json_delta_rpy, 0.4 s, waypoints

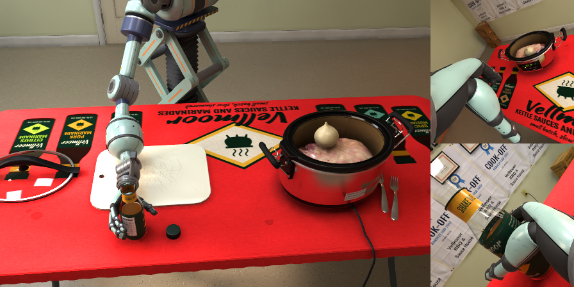R 575 -778 74, 99 -11 -9, -11 -99 1, 84, tips 15 -3 125, 21 95 126, 4 97 126, -13 97 122. L 381 -48 515, 0 0 -100, -100 0 0, 96, tips 15 12 123, 21 -106 124, 4 -106 125, -13 -107 122. Camera 1198 -1227 956, -48 61 -63, 77 64 2

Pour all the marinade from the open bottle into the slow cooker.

{"right": {"position": {"x": 0.1, "y": -0.9, "z": -0.1}, "grip": 0.76, "thumb": {"thumb_x": 0.1, "thumb_y": 5.8, "thumb_z": 0.1}, "index": {"index_x": 0.0, "index_y": -6.6, "index_z": 0.0}, "middle": {"middle_x": 0.0, "middle_y": -6.7, "middle_z": 0.0}, "ring": {"ring_x": 0.0, "ring_y": -6.7, "ring_z": 0.0}}, "left": {"position": {"x": -0.4, "y": 0.0, "z": -0.1}}}
